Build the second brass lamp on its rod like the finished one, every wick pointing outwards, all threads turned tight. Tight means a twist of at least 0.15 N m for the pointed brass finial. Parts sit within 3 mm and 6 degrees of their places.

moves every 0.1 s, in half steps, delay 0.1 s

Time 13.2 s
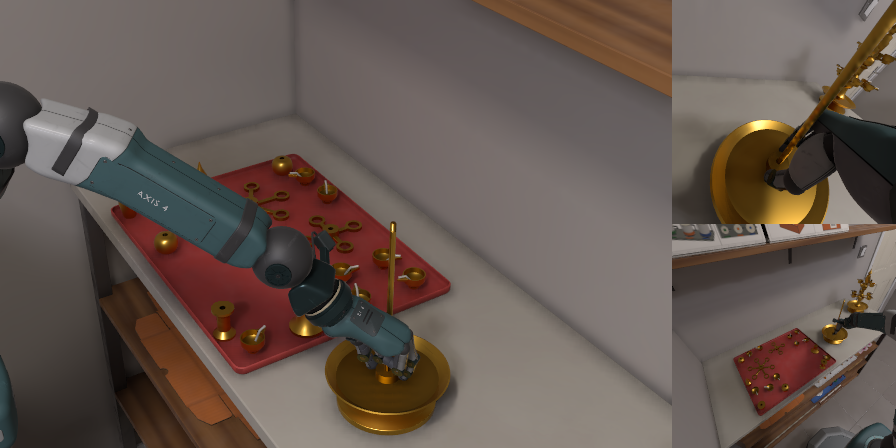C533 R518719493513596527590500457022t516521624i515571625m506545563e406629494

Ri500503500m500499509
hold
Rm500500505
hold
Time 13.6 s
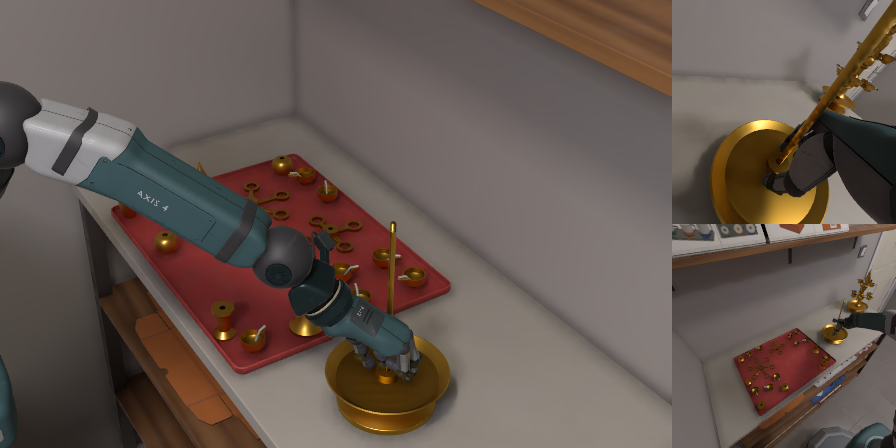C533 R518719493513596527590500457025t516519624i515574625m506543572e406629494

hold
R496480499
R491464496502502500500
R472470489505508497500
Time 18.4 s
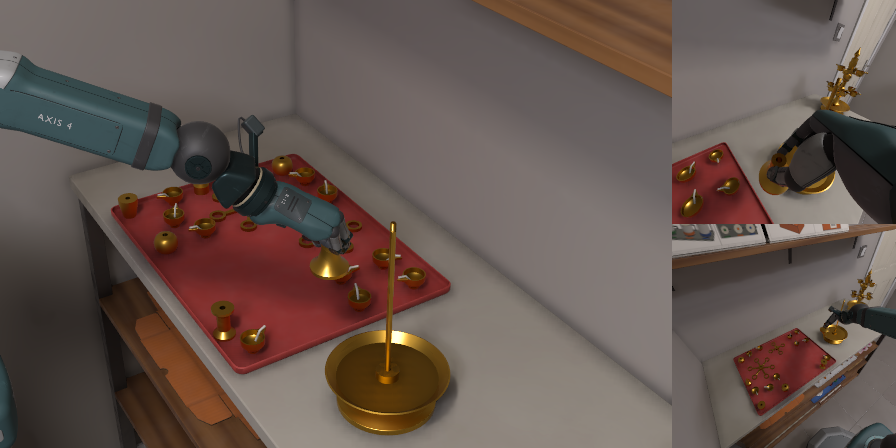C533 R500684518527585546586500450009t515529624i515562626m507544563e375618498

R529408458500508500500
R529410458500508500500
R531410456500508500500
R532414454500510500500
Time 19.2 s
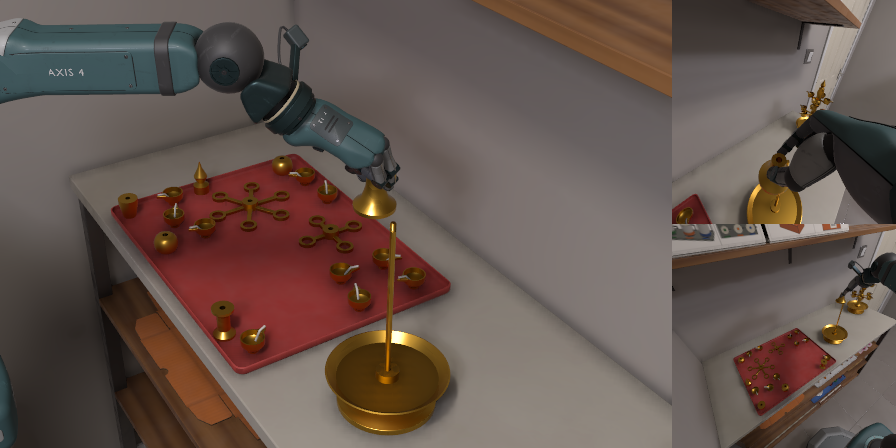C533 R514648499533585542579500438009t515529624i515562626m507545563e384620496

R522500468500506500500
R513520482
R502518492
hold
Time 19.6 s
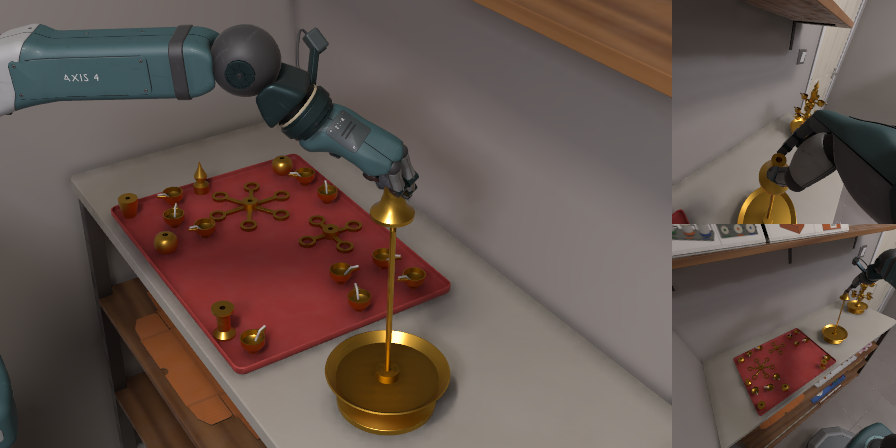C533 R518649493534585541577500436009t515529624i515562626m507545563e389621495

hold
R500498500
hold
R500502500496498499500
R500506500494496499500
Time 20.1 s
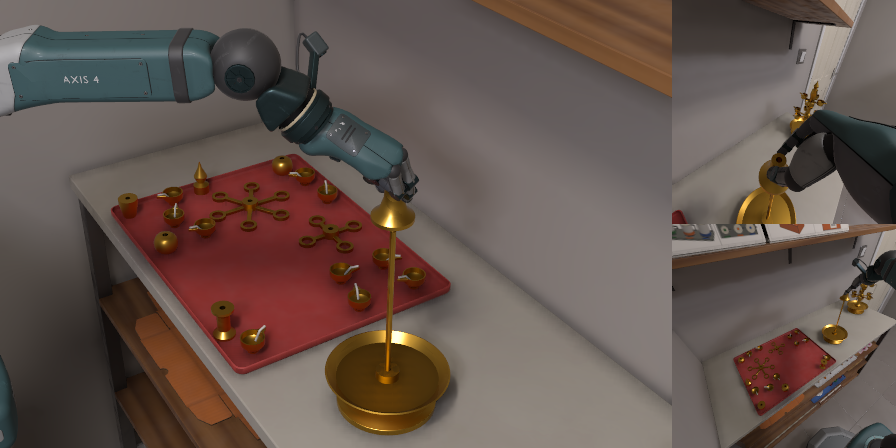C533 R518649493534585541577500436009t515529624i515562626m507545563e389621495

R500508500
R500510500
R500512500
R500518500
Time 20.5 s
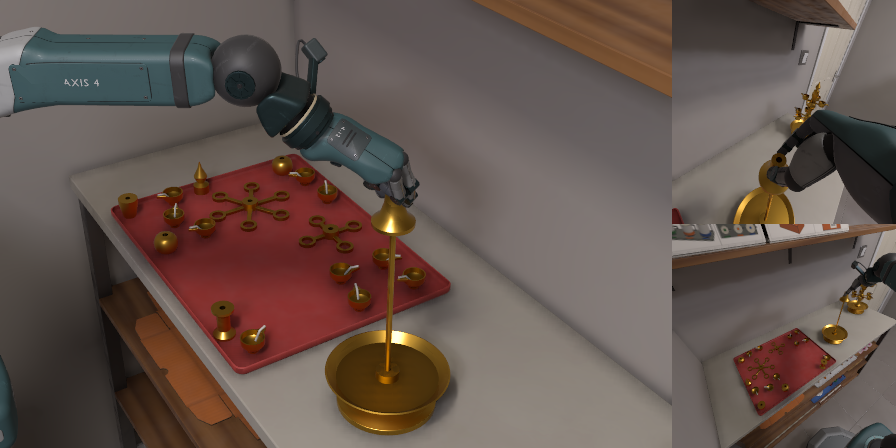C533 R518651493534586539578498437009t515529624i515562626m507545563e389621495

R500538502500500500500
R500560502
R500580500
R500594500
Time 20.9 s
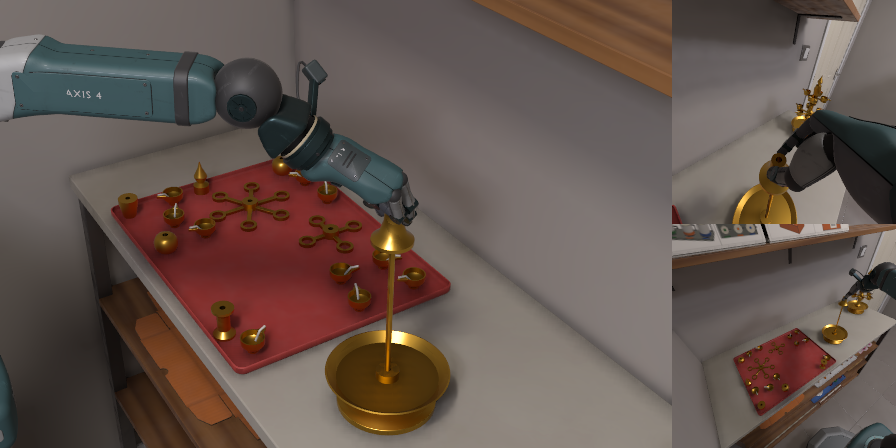C533 R518659493534585540578498437009t515529624i515562626m507545563e388621495

R500600500
R500598500
R498598500
R500600500
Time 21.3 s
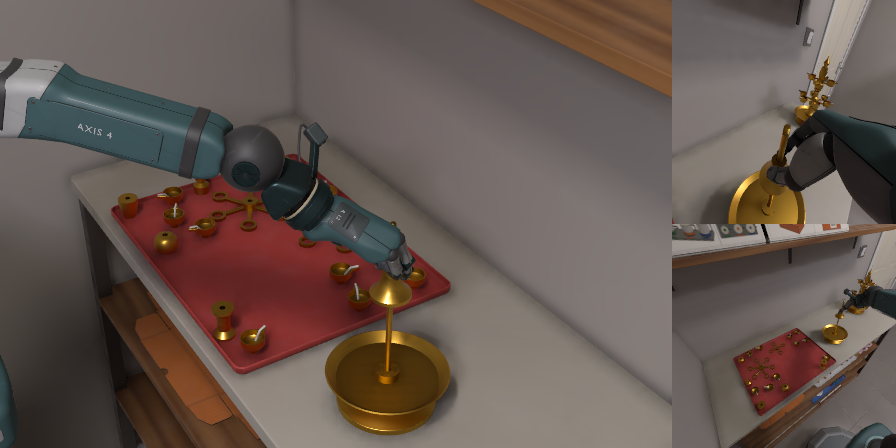C533 R518680493534585540578498437009t516529624i515562626m507545563e390622495

R500600500
R500594500
R500576500
R498556500t501512497i502488496
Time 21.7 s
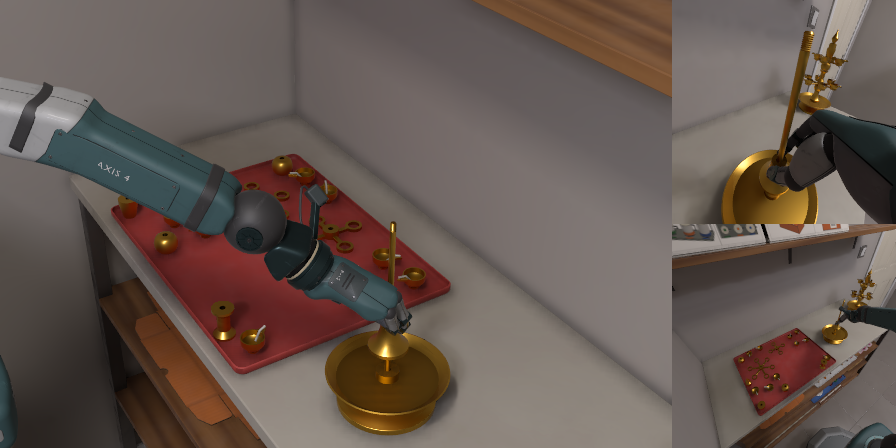C533 R518701493534585540578498437009t516529624i515562626m507545563e396624494

R498530500t500504499i500496499
Rt500499500i500501500
Rt500497500i500503500
Rt500495500i500504500
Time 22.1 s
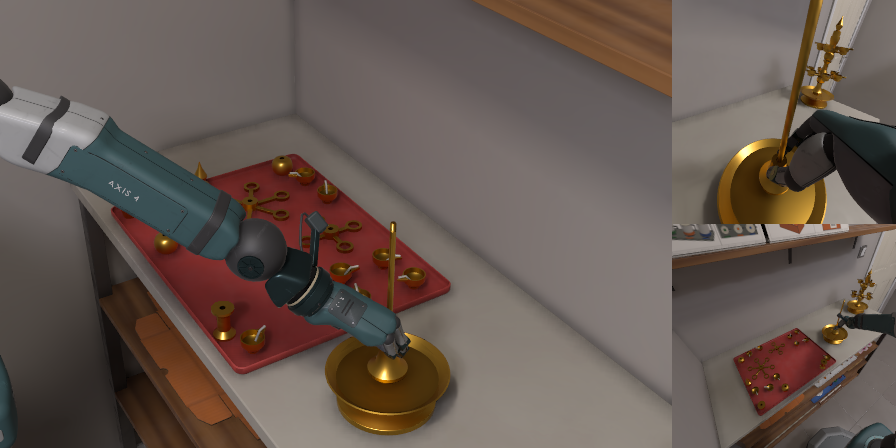C533 R518709493534585540578498437010t516529624i515563626m507545563e399625494

Rt500493500i500507499m500499505
Rt500496500m500499506
Rt500499500i500503500m499501507
Rt500501500m499500506
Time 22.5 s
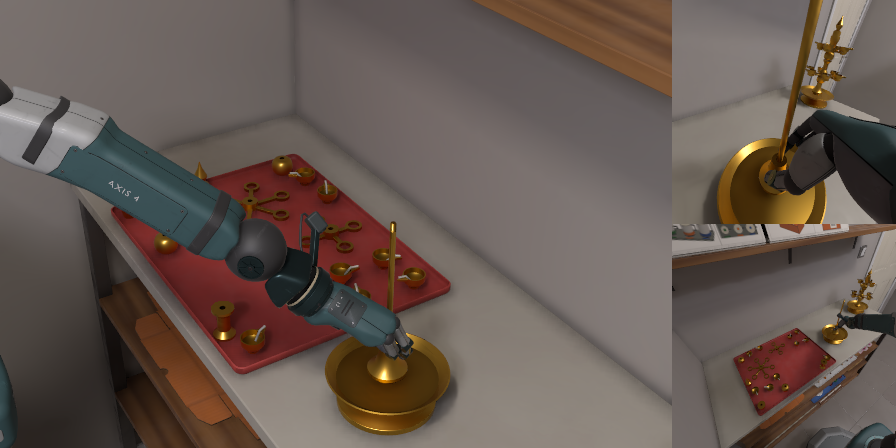C533 R518709493534585540578498437019t516522624i515569625m507543566e399625494

Rm500500505
hold
Rm500500502
hold
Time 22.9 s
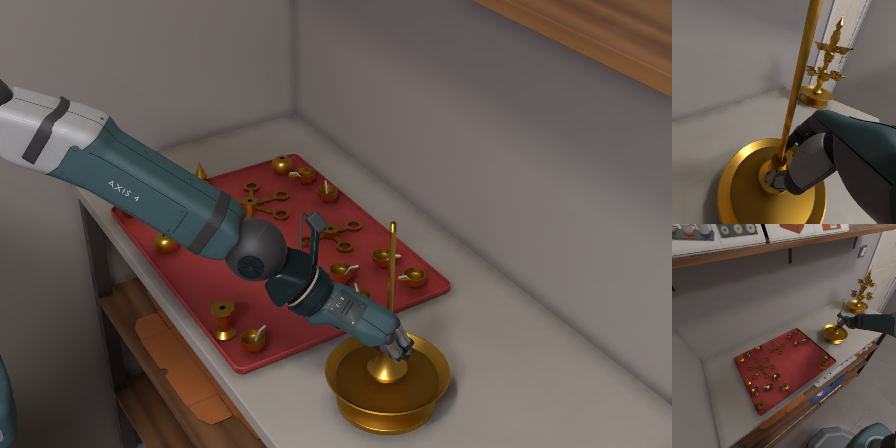C533 R518709493534585540578498437019t516523624i515570626m506543573e399625494

R500496500m500500501
R495480497m500500501
R485462492500502500500t500494500i500506500
R464464489501504502500t500491500i500509500
R444480492501504504500
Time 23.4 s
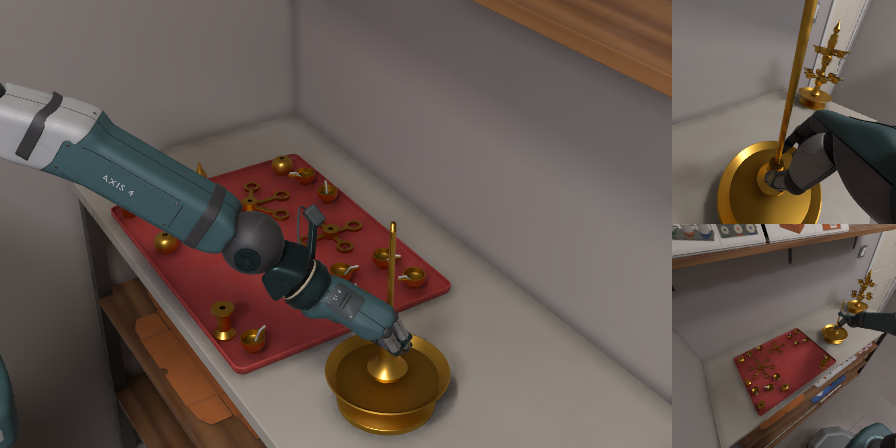C533 R516704492534585539577498437022t516521624i515573626m506543574e393623494

R431494514503500505500
R424502539502496507500
R423508561502490507500
R428512575501486506500
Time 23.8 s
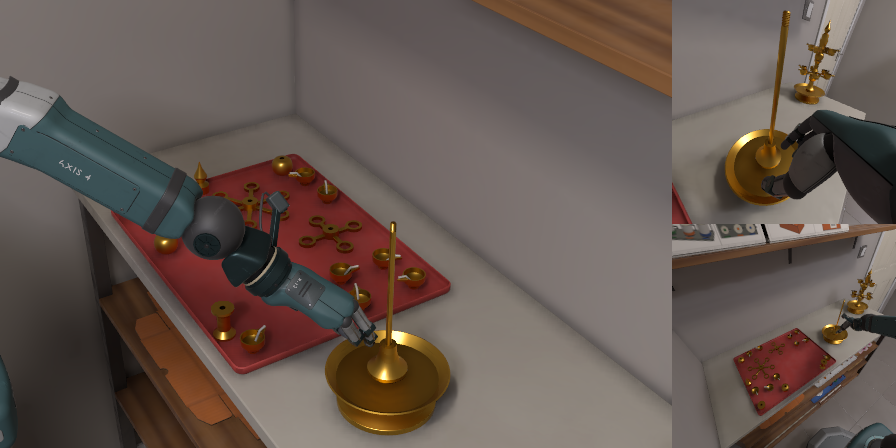C533 R503703495531586541577502437032t516515624i515579626m506543574e383620496

R430512582501484506500
R433512587503482505500
R435512589501480504500
R435512589501480504500
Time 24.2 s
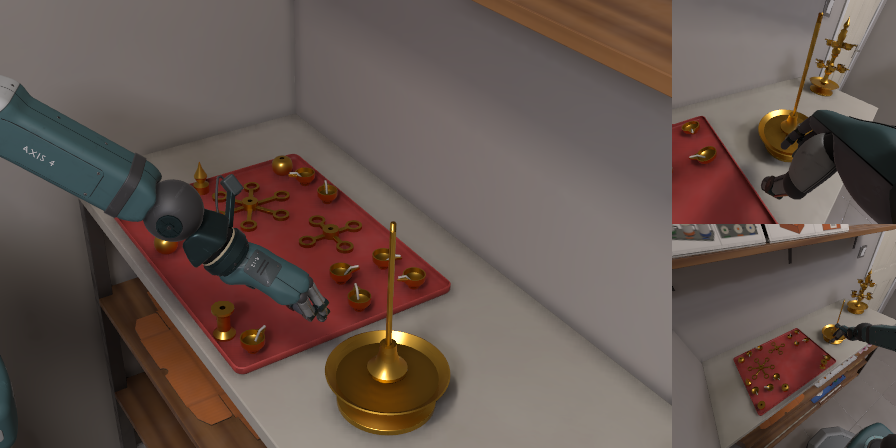C533 R487705511524586545584505446032t516514624i515579626m506543574e372618498

R434512591501478506500
R434510591501476506500
R436512591501476504500
R436512593501476504500
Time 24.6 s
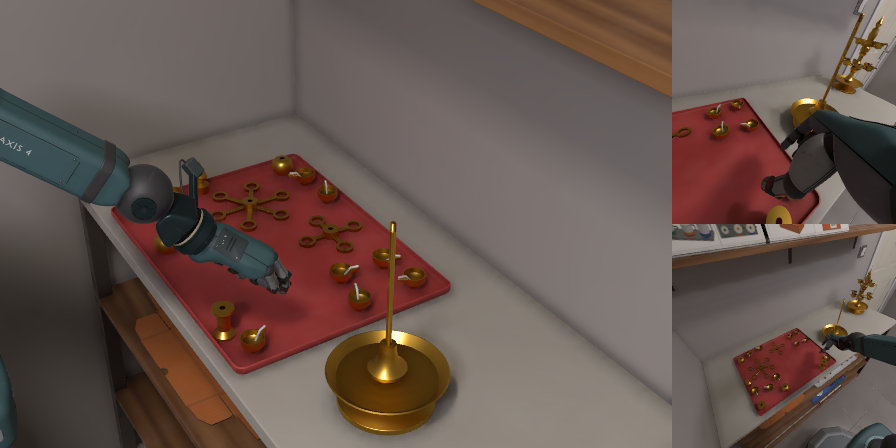C533 R473708529513587547591508460032t516514624i515579626m506543574e364617497

R436512593501474504500
R434512593501474504500
R433512595501472504500
R433510595501472506500
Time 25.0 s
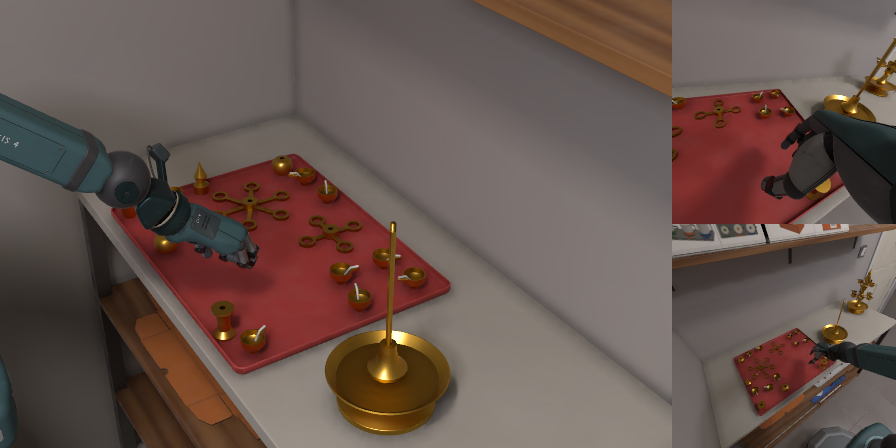C533 R459711547502587549597510477032t516514624i515579626m506543574e360617496

R433510595501472506500
R432512594499472504500
R432514592499470504500
R435516589499472504500
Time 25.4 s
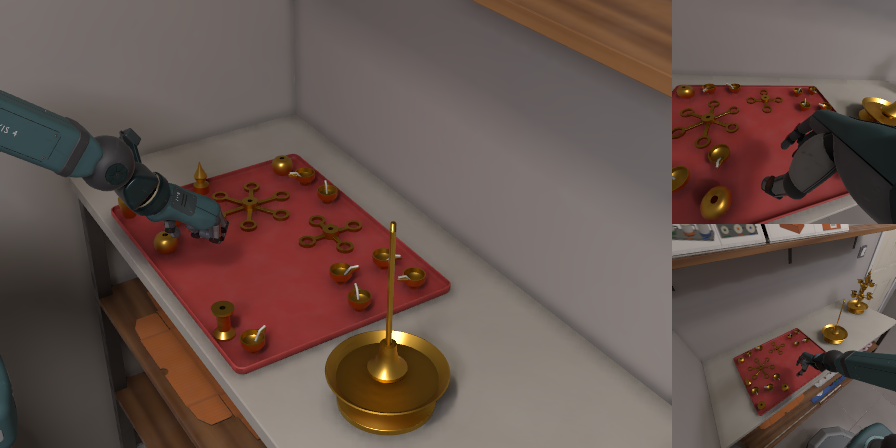C533 R445713565490587548599513497032t516514624i515579626m506543574e361617495

R448522570501480502500
R464524547501488502500
R480516524
R491506510500496500500
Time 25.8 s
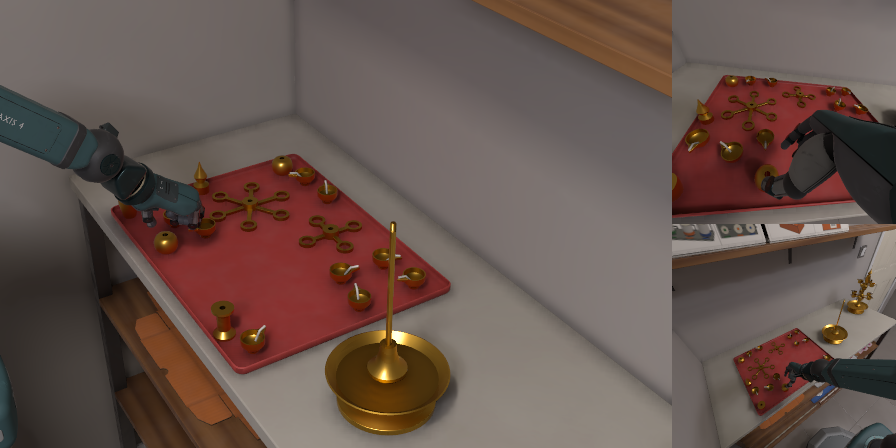C533 R434717579481587545598515512032t516514624i515579626m506543574e365617499

hold
hold
hold
hold
R496516501
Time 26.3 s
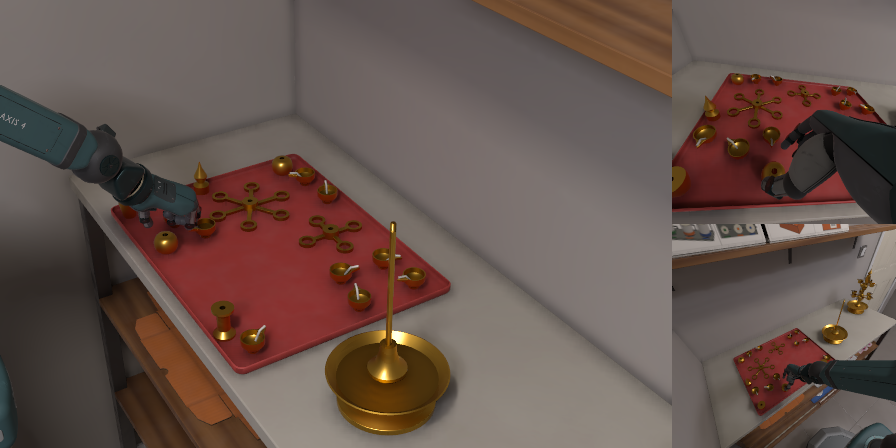C533 R433718580480587545598515513032t516514624i515579626m506543574e365617499

R493530502
R493534502
R496530501500500500500
R496522499
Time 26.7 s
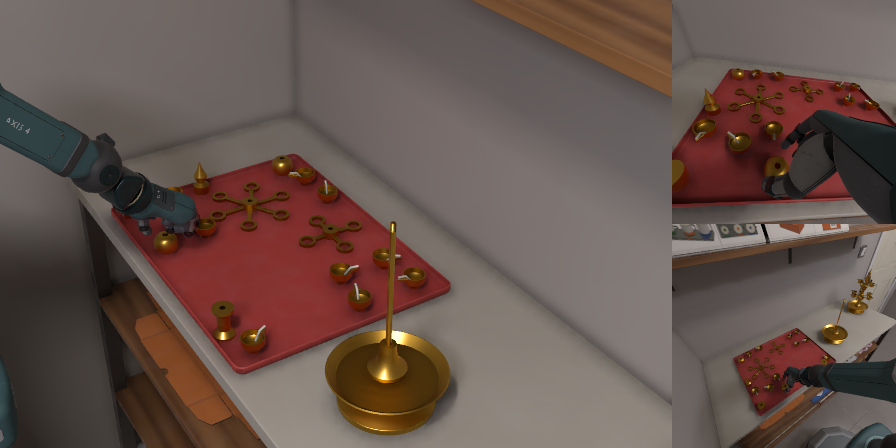C533 R432723580480587545598516514032t516514624i515579626m506543574e368618501

R496514499
R498506500
hold
hold
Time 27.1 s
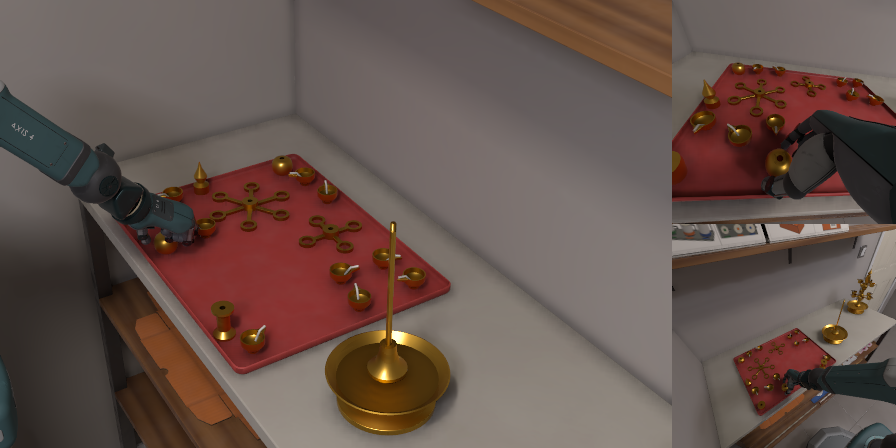C533 R431727580480587545598516514032t516514624i515579626m506543574e369618503

Rt500513500i500488500
hold
Rt500505500i500495500
Rt500504499i501497499m500500499
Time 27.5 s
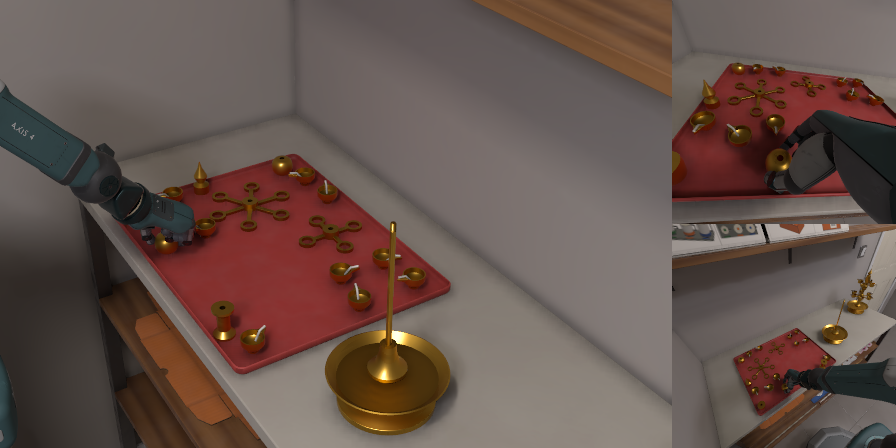C533 R432727580480587545598516514020t516523625i515571626m506543574e369618503

Rt500509498i501491497m500500497
Rt501515496i502485496
R500498500t501514497m500500497
R500492500t501515497i501485497m500500497
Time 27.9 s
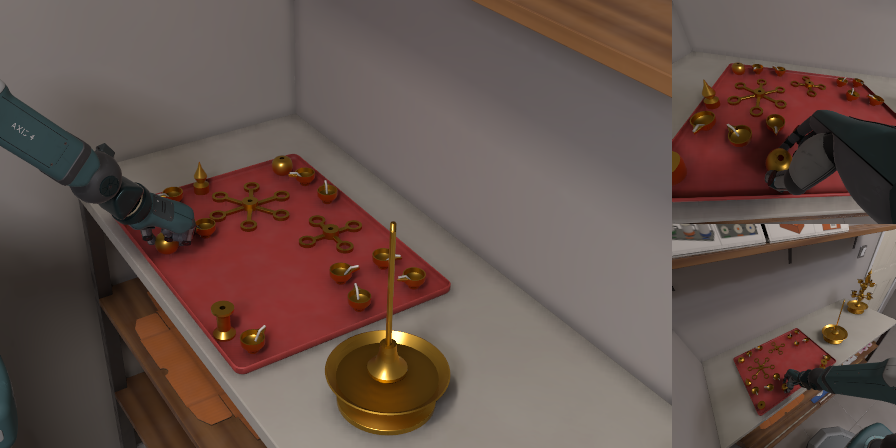C533 R432727580480587545598516514018t515524624i516570625m506544572e369618503

R503478497m500500497
R509458490500502500500m500500497
R523440475500508500500i502485496m500500497
R542432457500516500500
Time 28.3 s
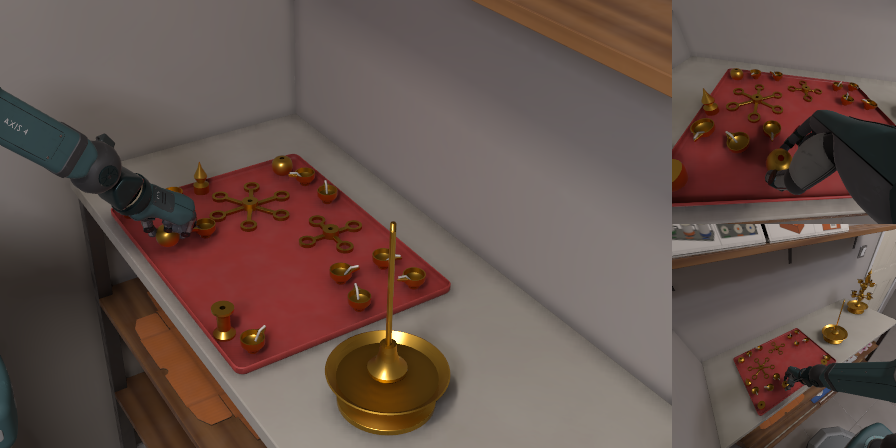C533 R433720579481587545598516512018t515524624i515570625m506544568e367617500

R555432443500522500500m500500497
R561438435500524500500
R566444432500524500500
R569446430500524500500m500501498
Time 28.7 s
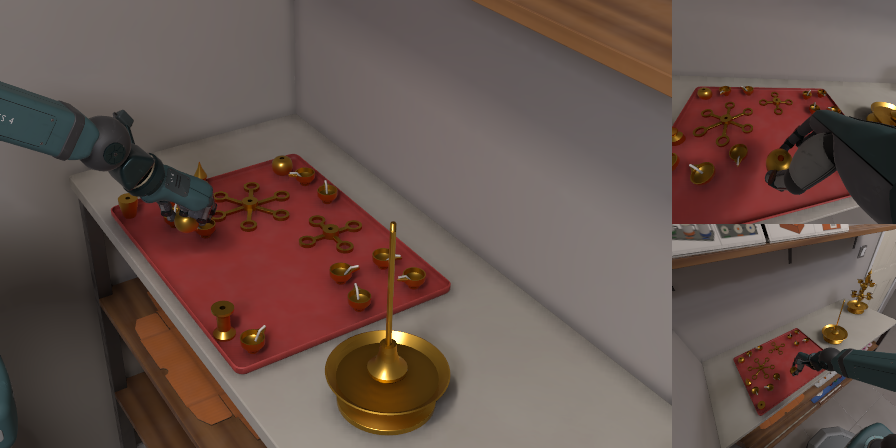C533 R444707567488587548599516497018t515524624i515570625m506544565e359618494

R569444428500524500500
R568444426500524500500
R568444426500524500500
R569444428500524500500
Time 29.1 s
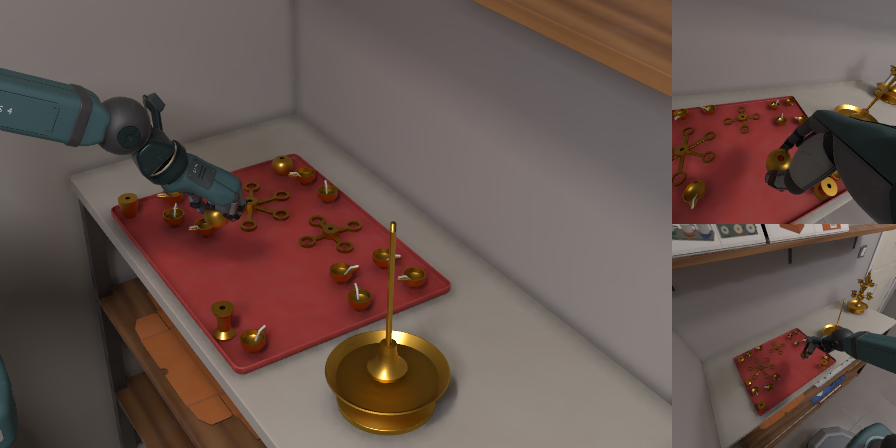C533 R459695553496587549596516479019t515524624i515570625m506545563e357618494

R569444428498522500500
R568444426498522500500
R568444426500520500500
R567446428500520498500
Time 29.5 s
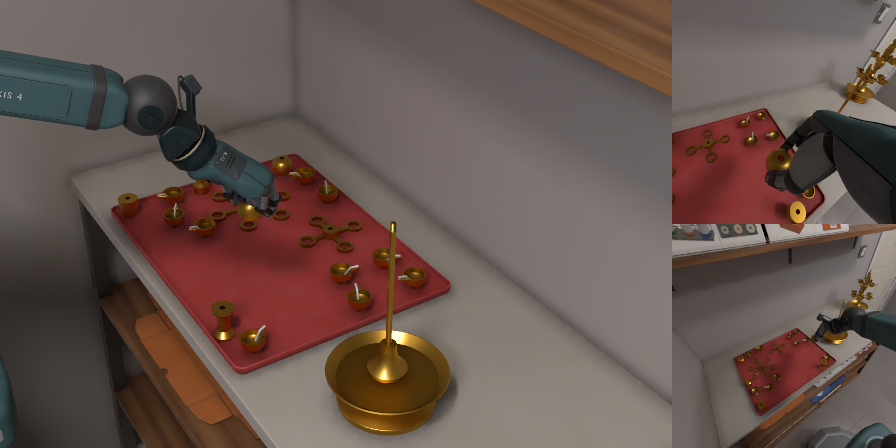C533 R473683539504587549592516464019t515524624i515570625m506545563e359617496

R569446428500520498500
R567444428500518500500
R567444428500518500500
R567446428500516500500
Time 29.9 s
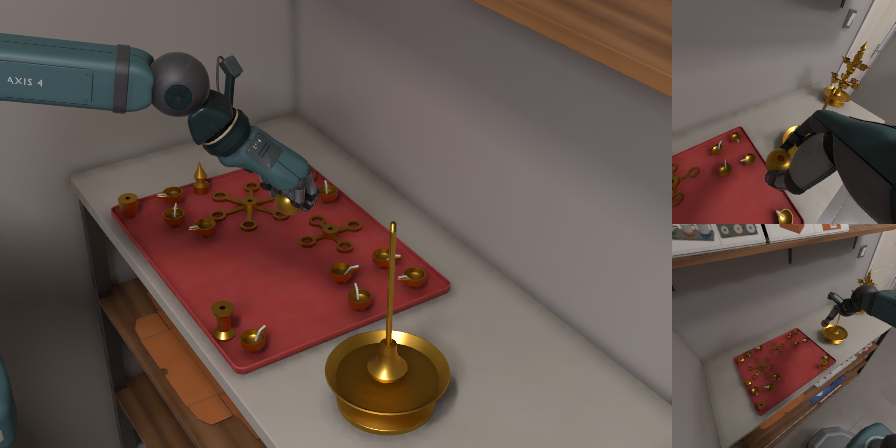C533 R487671524511587548586516451019t515524624i515570625m506545563e366617498

R567446428498516500500
R565446429500516498500
R565446429500514498500
R565448429500514498500
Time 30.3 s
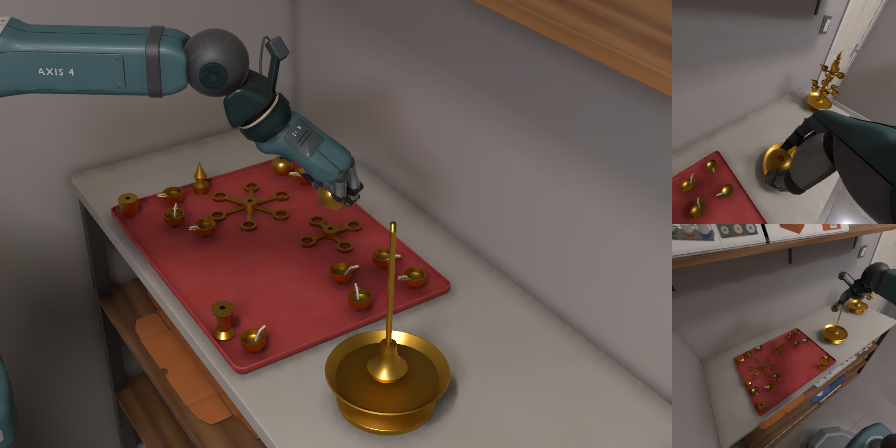C533 R502659510517587546579516441019t515524624i515570625m506545563e378619498

R564458431500512500500
R559468434500512500500
R548488448500510498500
R528510468
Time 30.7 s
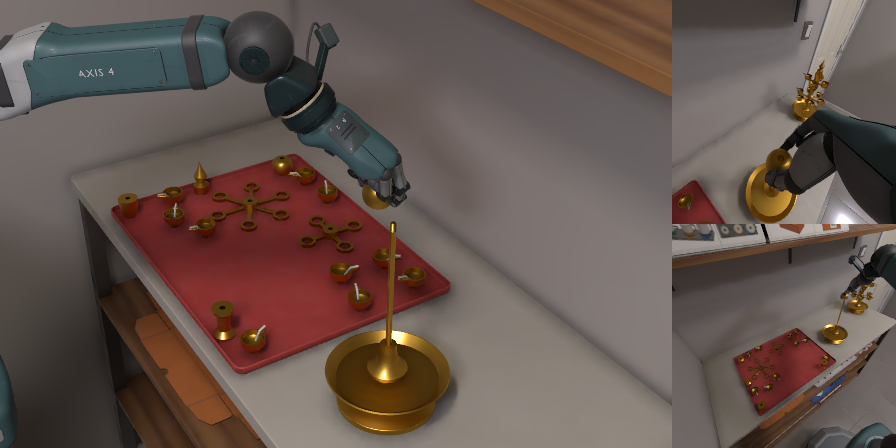C533 R515651496520587545574516434019t515524624i515570625m506545563e393623495

R512518484
hold
R500502498500500500500
hold
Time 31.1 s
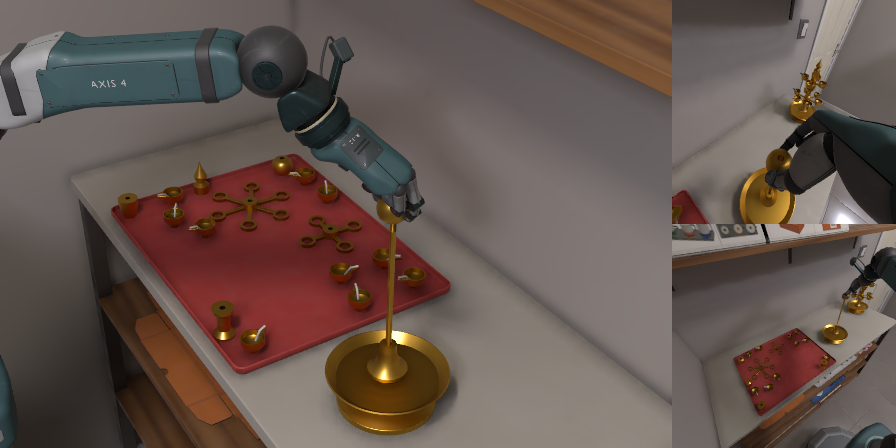C533 R518654493522587544573516433019t515524624i515570625m506545563e397624494

hold
R500504500500502498500
R500508502503502497500
R500508502
R500510500
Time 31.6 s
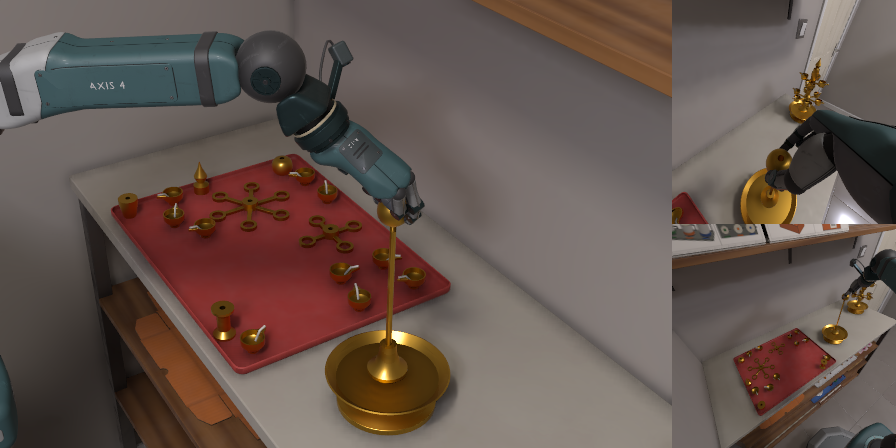C533 R518655493523586544572515432019t515524624i515570625m506545563e396624494

R500512500500500500500
R500520500
R500538500
R500560500
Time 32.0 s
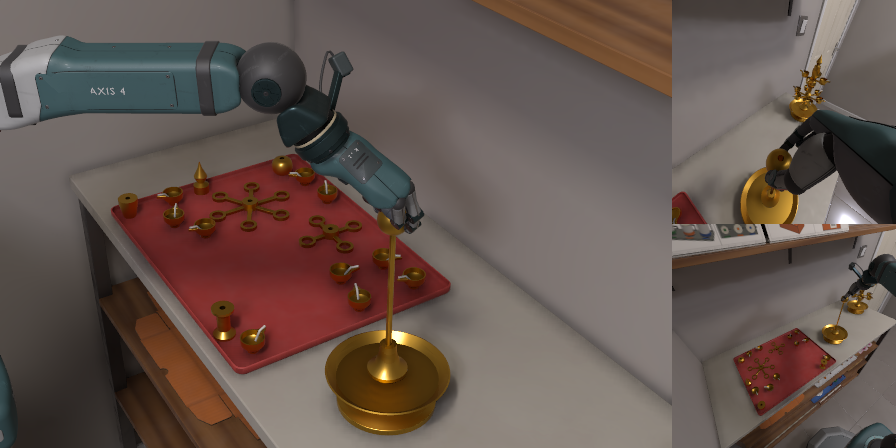C533 R518659493523586545572515432019t515524624i515570625m506545563e396624494

R500580500
R498592500
R498598500
R500598500
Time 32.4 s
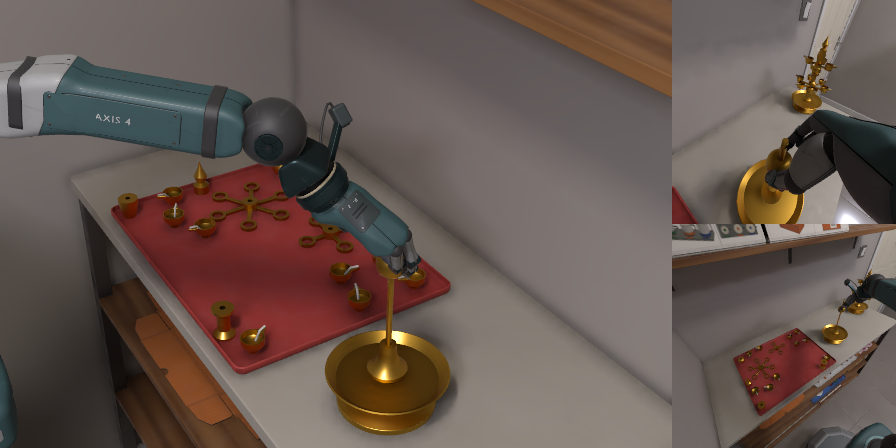C533 R518677493523586545572515432019t515524624i515570625m506545563e395623495

R500596500
R500592500
R498576500
R498556500t502511498i502489498
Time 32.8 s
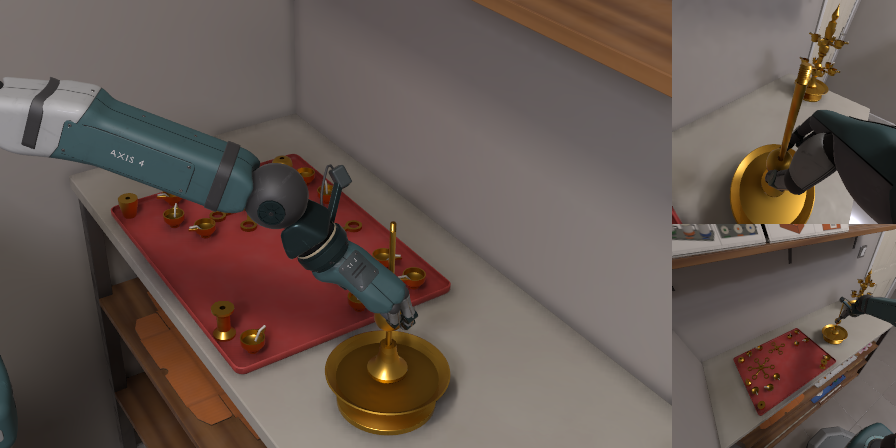C533 R518699493523586545572515432019t515524624i515570625m506545563e399625494

R498528500t501504499i501496499
Rt500499500i500501500
R500500500t500497500i500503500
Rt500495500i500504500
Rt500491500i500507500m500499505
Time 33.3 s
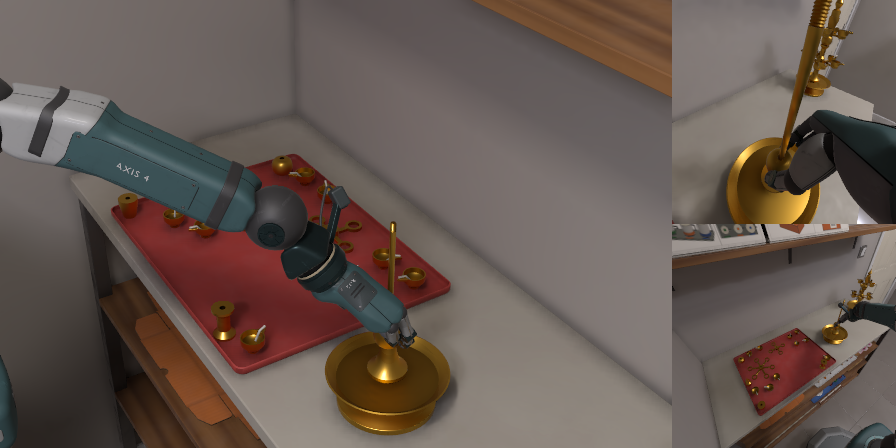C533 R518703493523586545572515432021t515522624i515572625m506545563e400626494

Rt500493500i500505500m500500506
Rt500496500m500500506
Rm500500506
Rm500499505
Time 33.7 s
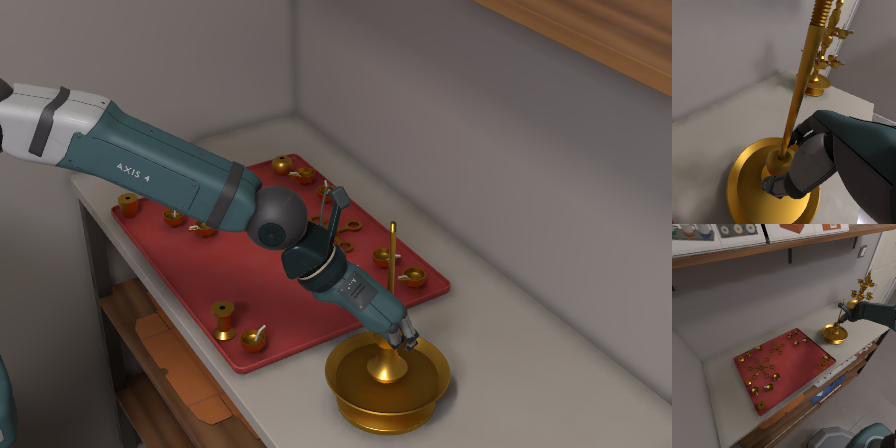C533 R518703493523586545572515432031t515515624i515578625m506544569e400626494

hold
Rm500500502
Rt500501500
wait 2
R495478495500502500500
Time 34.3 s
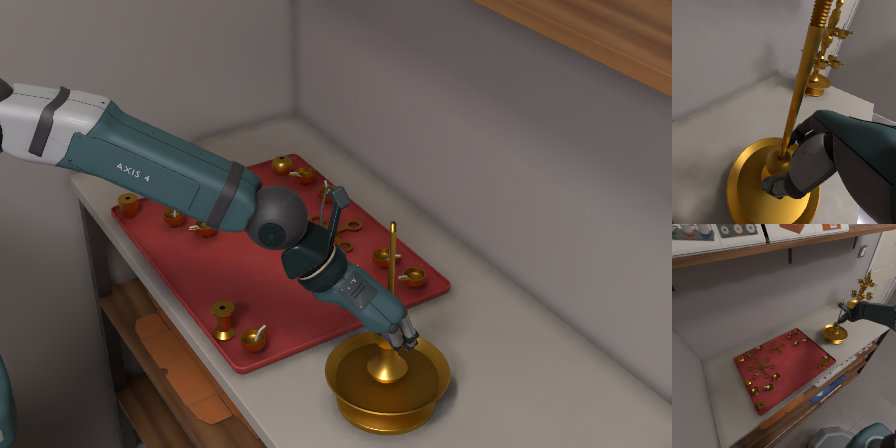C533 R518703493523586545572515432031t515515624i515578625m506544574e400626494

R486456490500502498500
R463452493501504496500t501505500i501495500m500500499
R442464500501504494500t500503500i500496500m499500500
R432482525502500492500t500506500i500494500m500500499
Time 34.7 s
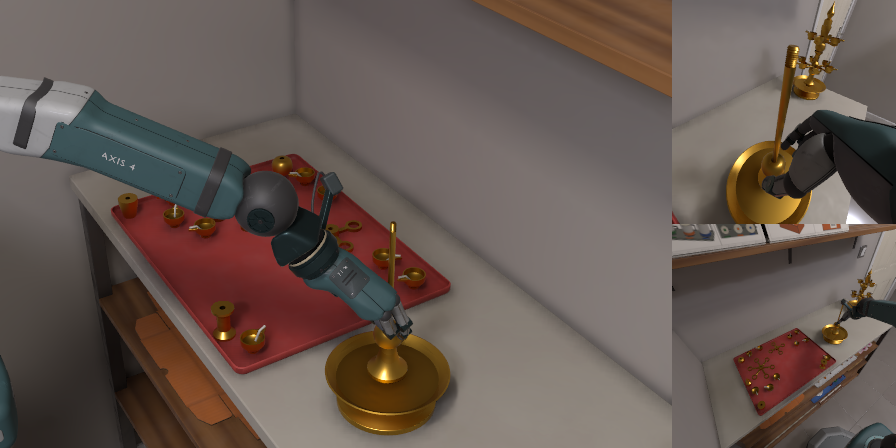C533 R515696492525586545571515431030t515516624i515578625m506544574e394623494

R429496553502494490500t500499500i500499500m500500501
R438508577502488492500t499500500
R448514592502484492500t500499500m500500501
R457520601502480492500i500501500
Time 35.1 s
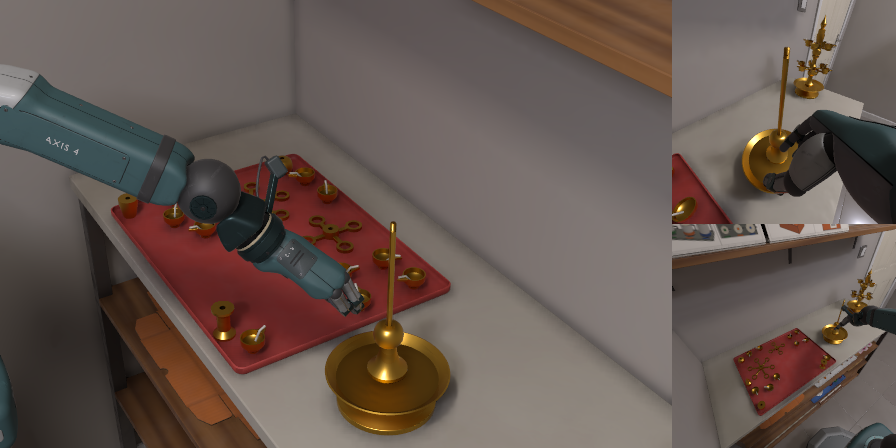C533 R500694502530583547574511434025t515519624i515574625m506543574e379619497

R462522606503480495500
R464522606503478495500
R466522607503478495500
R467522609503478497500
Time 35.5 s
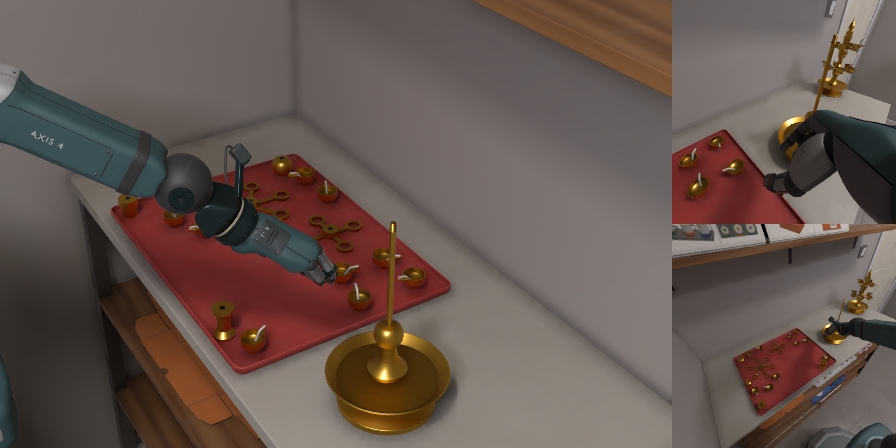C533 R492698523527581552584507446025t515519624i515575625m506543574e373618498

R467522609505478497500
R467522609505478495500
R467522609503476495500
R469522610503476497500
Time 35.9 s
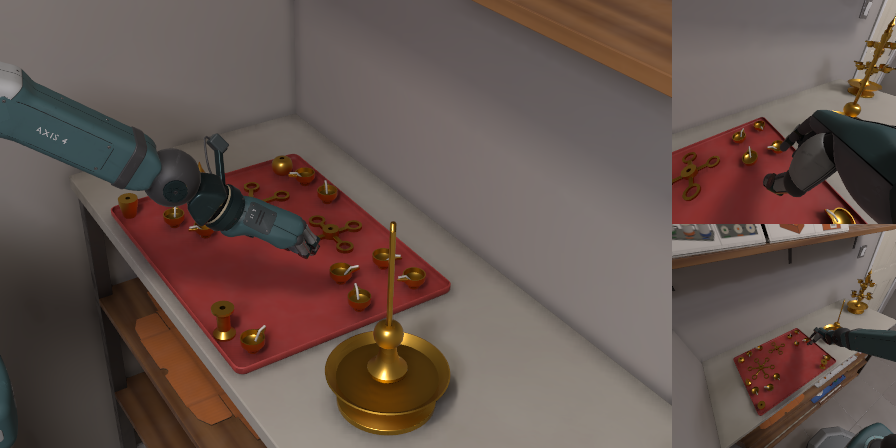C533 R484703545520579558592505460025t515519624i515575625m506543574e373618500

R469522610505478497500
R469522610507478496500
R467522609505478495500
R467522609505478497500
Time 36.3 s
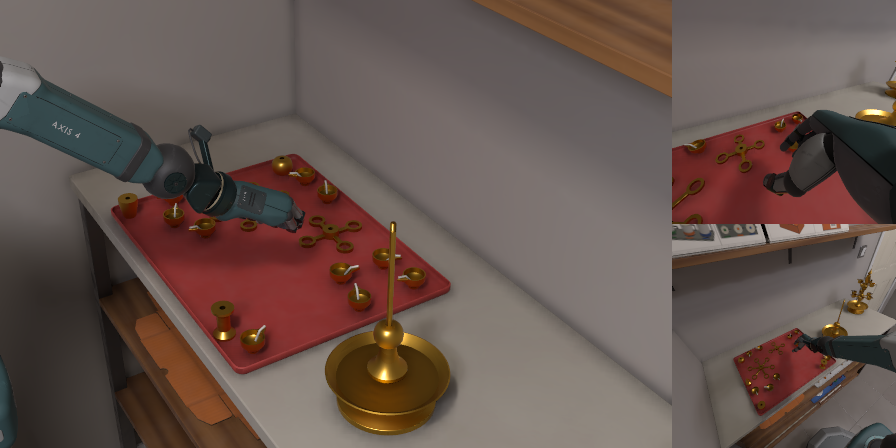C533 R477708570512576564598503478025t515519624i515575625m506543574e379619506

R468520612505480497500
R468520612507480498500
R469522610507480498500
R467524607505482497500
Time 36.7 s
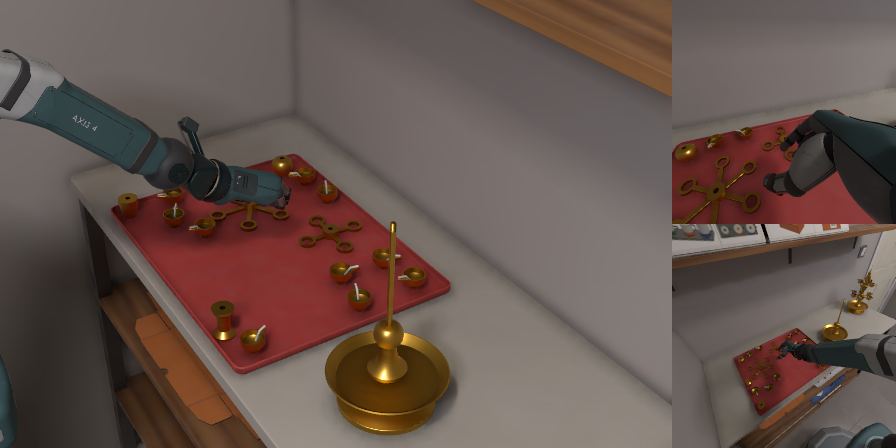C533 R471712590505574567600501491025t515519624i515575625m506543574e384621513

R471526602504482499500
R477530579504488499500
R485530552504492499500
R491518527
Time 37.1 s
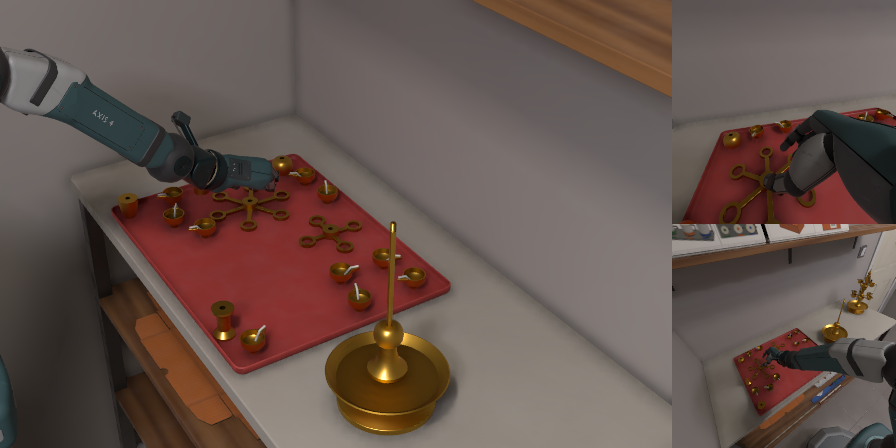C533 R465718610497572569600500503025t515519624i515575625m506543574e389625523

hold
hold
hold
R500518502
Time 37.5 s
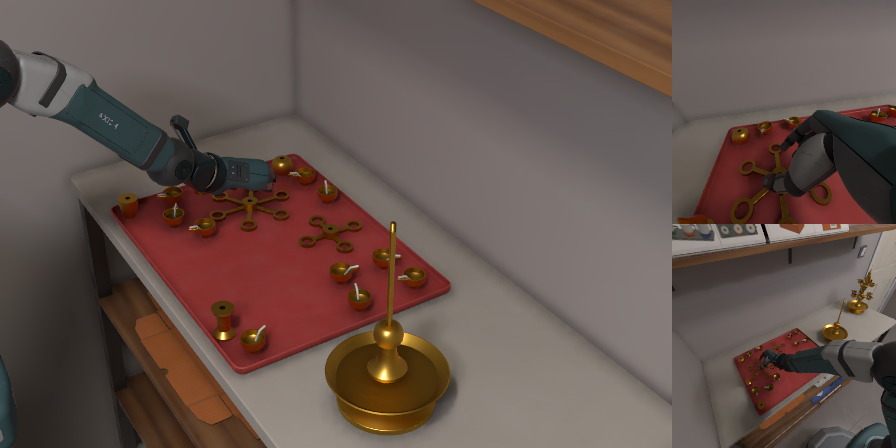C533 R464720613497572570600500505025t515519624i515575625m506543574e391627525

R500532502
R500536502
R500530500
R500522500
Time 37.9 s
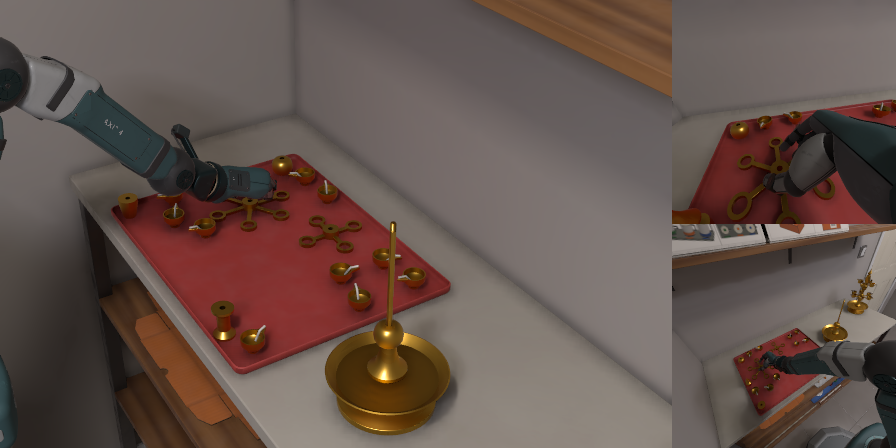C533 R464725613496572570600500505025t515519624i515575625m506543574e393629528

R500516498498500500500
hold
R500502500500500500500
R500500500t500506500i500494500
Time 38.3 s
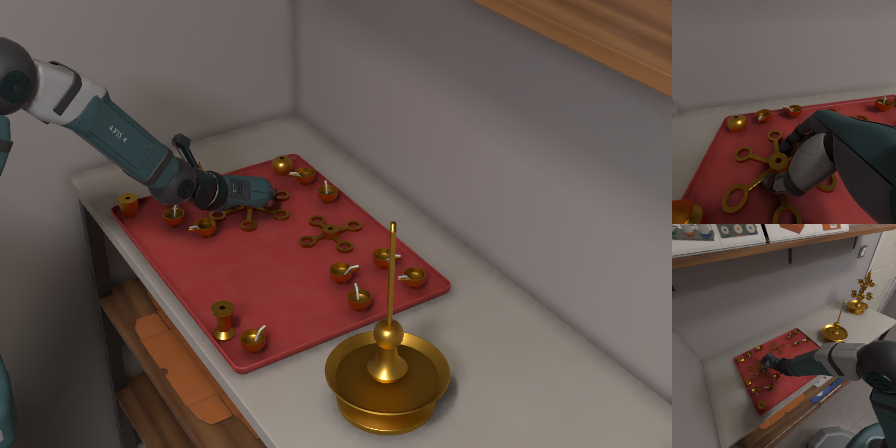C533 R464729613496572569600500506025t515519624i515575625m506543574e394630529

Rt500512500i500488500
Ri500488500
Rt500505500i500497500
Rt500504498i501495498m500500499
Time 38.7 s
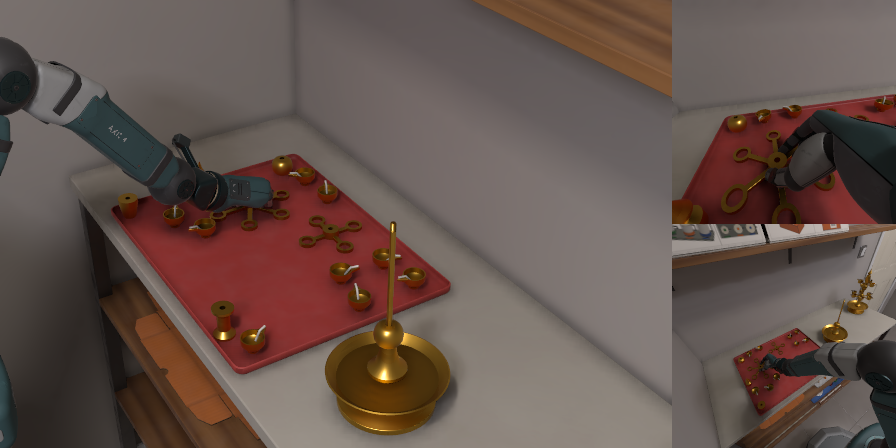C533 R464729613496572569600500505013t516527625i515566626m506543574e394630529

Rt500510497i502490497m500500497
Rt500506498i501492498
R500494500i501494499m500500497
R500486500m500500497
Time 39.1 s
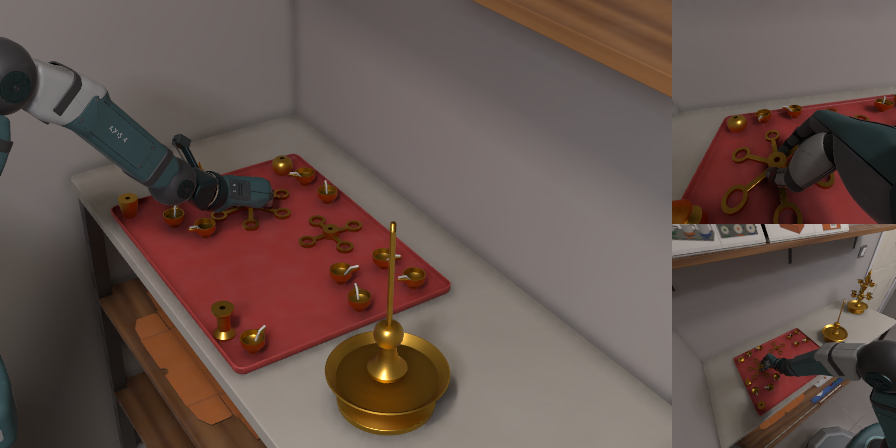C533 R464729613496572569600500505012t516527624i516565625m506544572e394630529

R504468493500502500500m500500497
R507450481500504500500t501507499i501493498m500500497
R514434458500508500500t501509498i500491497m500500497
R524428438500512500500t502510498i501489497m500500497
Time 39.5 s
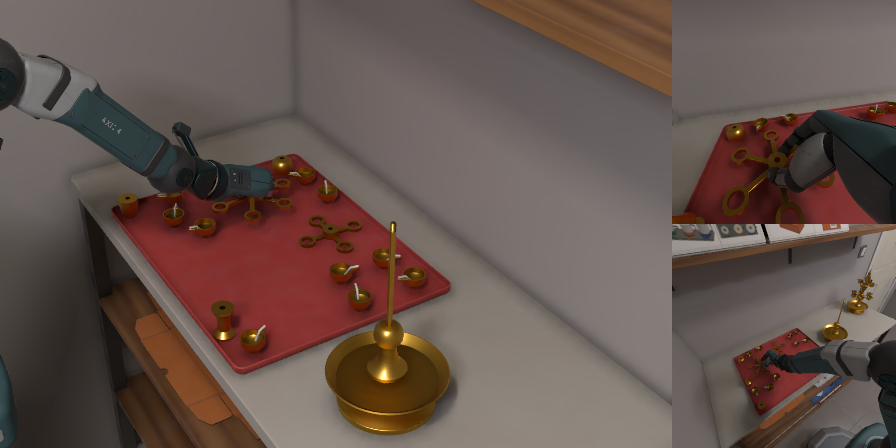C533 R465721610498572569600500504012t515528624i516565625m506544568e392627526

R531430425500514500500t502512497i501488497m500500497
R534436420500516500500t502514496i502487496m500500497
R533442415500516500500i502486496
R535442416500518500500t502514496m500501498
